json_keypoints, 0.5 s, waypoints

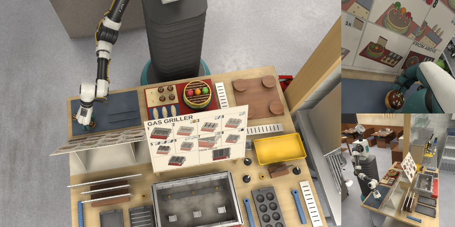R 475 -604 28, 0 0 -100, 80 -60 0, 29, tips 15 23 125, 24 68 125, 6 68 125, -10 41 66, -21 39 59. Base. Camera 1127 -327 1538, -36 9 -93, 28 96 -2
{"arm": {"points": [474.6, -603.6, 147.9, 455.1, -589.3, 27.8, 494.6, -619.1, 28.0], "thumb": [14.8, 23.3, 124.6], "index": [24.0, 67.5, 125.5], "middle": [5.9, 68.0, 125.5], "ring": [-10.2, 40.6, 65.5], "little": [-21.1, 39.3, 59.1]}, "base": [0.0, 0.0, 0.000]}

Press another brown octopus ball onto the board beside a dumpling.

{"arm": {"points": [474.6, -603.2, 187.4, 461.5, -593.6, 67.3, 488.3, -613.8, 67.5], "thumb": [16.8, 42.6, 120.1], "index": [22.9, 59.0, 122.4], "middle": [6.0, 59.3, 122.3], "ring": [-10.1, 40.5, 59.5], "little": [-20.7, 39.3, 54.6]}, "base": [-0.1, 0.0, 0.000]}
